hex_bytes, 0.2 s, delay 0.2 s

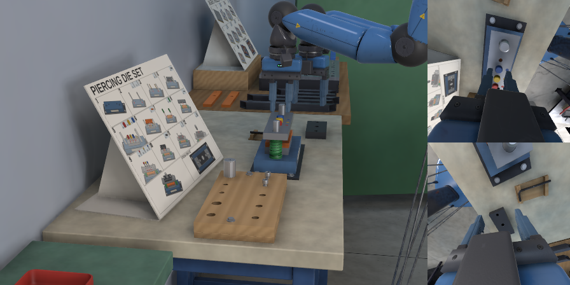R 259 394 1748, 0 100 0, -91 0 41, 70. L 166 376 1596, -1 100 0, 98 1 -18, 28. Base. Camera 513, 0 28 96, 100 1 0

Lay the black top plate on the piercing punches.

6717D490380B8026F13126397DA7AC7FB7FE731B4C800800800
